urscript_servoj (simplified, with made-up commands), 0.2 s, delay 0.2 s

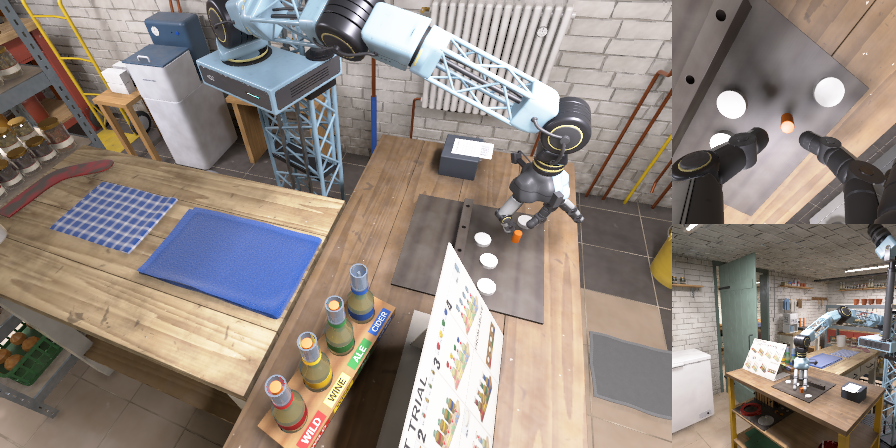R joints -79 75 37 46 -39 68 -35, 25 922 77, 0 0 -100, -79 61 0, 34, tips 0 -30 176, 30 125 157, 0 28 178, -30 125 157. Torso joints 647. Base. Camera 742 1009 776, -47 -48 -74, -65 76 -8
servoj([-1.3788, 1.3117, 0.6501, 0.8055, -0.6834, 1.1813, -0.6190])
rq_move(198)
set_thumb([0.000, -0.030, 0.176])
set_index([0.030, 0.125, 0.157])
set_middle([0.000, 0.028, 0.178])
set_ring([-0.030, 0.125, 0.157])
set_torso([0.647])
set_base([0.000, 0.000, 0.0000])

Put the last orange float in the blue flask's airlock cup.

servoj([-1.4045, 1.3711, 0.6399, 0.7394, -0.6838, 1.1814, -0.6342])
set_index([0.030, 0.124, 0.157])
set_ring([-0.030, 0.124, 0.158])
set_base([0.000, 0.000, 0.0002])
